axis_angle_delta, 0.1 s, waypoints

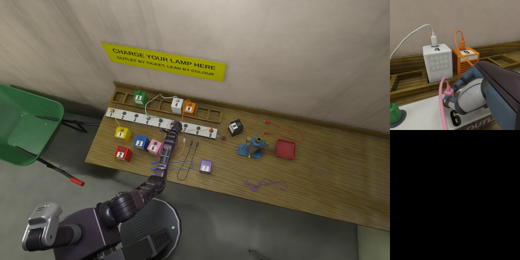R 496 -538 55, 70 4 -72, 19 -97 12, 2, tips 17 29 103, 14 49 105, 6 38 53, -9 36 47, -18 35 43. Base. Camera -99 -413 1387, 34 -16 -93, -46 -89 -1

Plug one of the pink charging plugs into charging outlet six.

position: 0.0 0.1 -0.1; rotation: 0.48 0.88 0.03 1.0; gripper: 1.9; thumb: -0.5 -1.1 0.1; index: -0.1 1.2 0.0; middle: -0.1 -0.1 0.6; ring: 0.0 -0.2 0.6; little: 0.1 -0.1 0.4
base: 0.0 0.0 0.0
